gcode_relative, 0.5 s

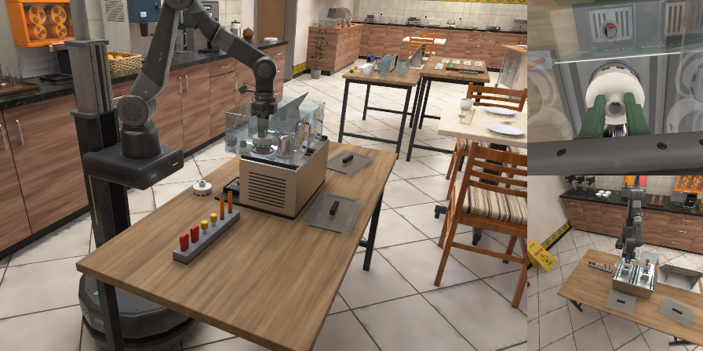R 524 115 264, 0 0 -100, 0 100 0, 22. Base. Camera 1081 -1108 714, -37 83 -42, 90 42 4

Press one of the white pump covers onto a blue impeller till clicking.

G91 G1 X0.1 Y0.1 Z-12.9 A0.0 B0.0 C0.0 S0.0
